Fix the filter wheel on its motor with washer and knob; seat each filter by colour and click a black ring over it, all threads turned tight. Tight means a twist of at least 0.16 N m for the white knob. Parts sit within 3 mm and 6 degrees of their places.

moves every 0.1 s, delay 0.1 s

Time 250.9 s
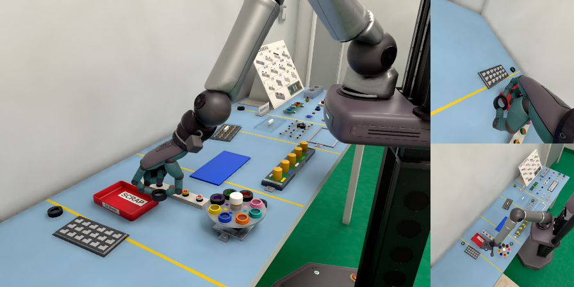C524 R469603414496600500400496505017t517524607i517568608m506544565r490541558l479541553e537481445

R563484502500519500500t500510496m500501499r500501499l500501499
R570496502500521500500
R564508503500519500500
R551519503501515500500r500501499l500500499
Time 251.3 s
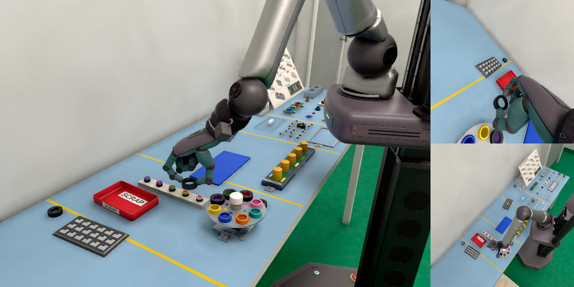C524 R488598414496600500403496525018t517524607i518568608m506545563r490542557l478542552e547472443

R534526503501510500500
R518529501
R508526501
R503521501
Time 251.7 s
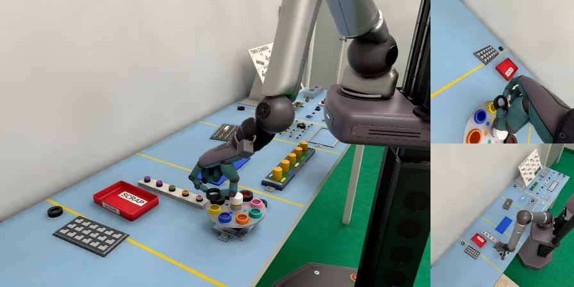C524 R499606415496600502407496536018t517524607i518568608m506545563r490542556l478542551e548474437

R501514501
hold
hold
hold
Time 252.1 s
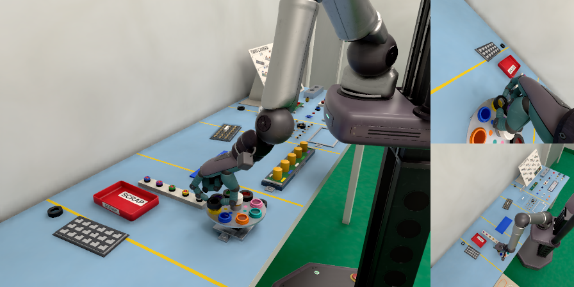C524 R499611415496600502407496536018t517524607i518568608m506545563r490542556l478542551e545479434

hold
R502503501t501517493i503482491m500500501r500500501l501500501
R502507501t502521491i504479488
R502509501i504478488
R502509501t502522490m500500501l500500501
R501511501t502523489i505478487r500500501
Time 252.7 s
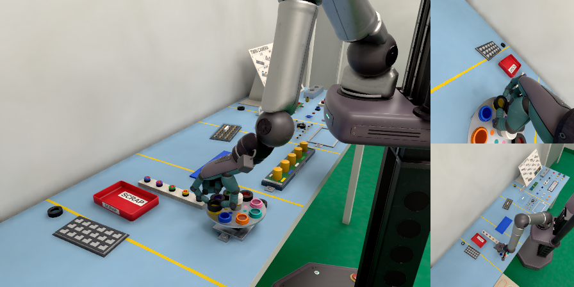C524 R499613415496600502407496536018t517524607i517568608m506545564r490542557l479542552e545480433

R501513501t502524489i505477487
R501514500
R501518501i505476486
Rt502525489i505475486r500500499
